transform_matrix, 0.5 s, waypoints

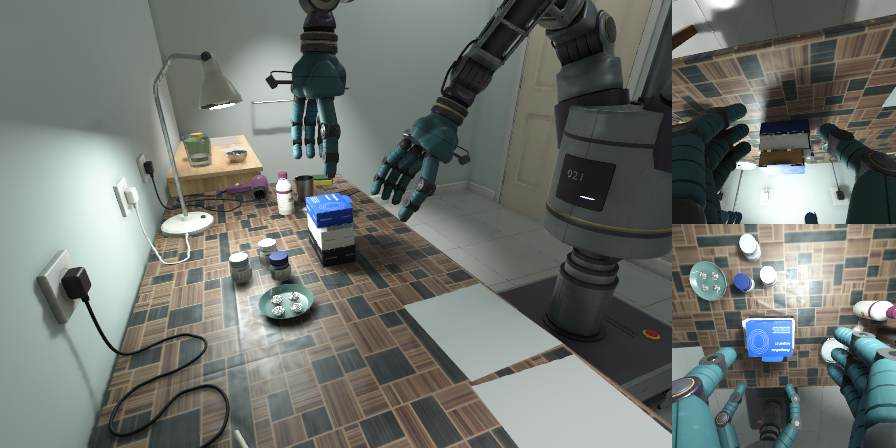R 928 -152 253, 6 0 -100, -3 -100 0, 164, tips 0 -98 232, 37 94 235, 0 95 235, -37 95 234. L 740 -82 127, 49 -9 -87, 18 98 0, 121, tips 0 76 232, 37 -74 235, 0 -73 235, -37 -73 234. Camera 1160 661 453, -28 -86 -42, -94 33 -4
right matrix: 0.997 -0.034 0.063 0.928 -0.034 -0.999 -0.003 -0.152 0.063 0.000 -0.998 0.253; gripper: 0.164; thumb: 0.000 -0.098 0.232; index: 0.037 0.094 0.235; middle: 0.000 0.095 0.235; ring: -0.037 0.095 0.234
left matrix: -0.853 0.176 0.491 0.740 0.153 0.984 -0.087 -0.082 -0.499 0.001 -0.867 0.127; gripper: 0.121; thumb: 0.000 0.076 0.232; index: 0.037 -0.074 0.235; middle: 0.000 -0.073 0.235; ring: -0.037 -0.073 0.234

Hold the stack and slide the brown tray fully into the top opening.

done
